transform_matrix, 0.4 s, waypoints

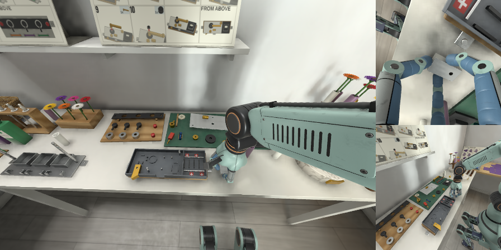R 315 90 24, -1 0 -100, 100 2 -1, 26, tips 0 -19 146, 20 11 146, -19 10 146. Base. Head 3 45. Camera 104 214 468, 70 3 -71, 5 -100 0
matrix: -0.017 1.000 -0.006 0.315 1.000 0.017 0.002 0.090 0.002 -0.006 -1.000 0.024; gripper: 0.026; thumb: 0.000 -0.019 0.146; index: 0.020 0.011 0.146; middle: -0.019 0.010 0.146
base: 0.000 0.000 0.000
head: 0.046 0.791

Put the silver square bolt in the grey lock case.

matrix: -0.017 1.000 -0.006 0.310 1.000 0.017 0.002 0.114 0.002 -0.006 -1.000 0.062; gripper: 0.011; thumb: 0.000 -0.010 0.142; index: 0.003 0.005 0.138; middle: -0.003 0.005 0.138
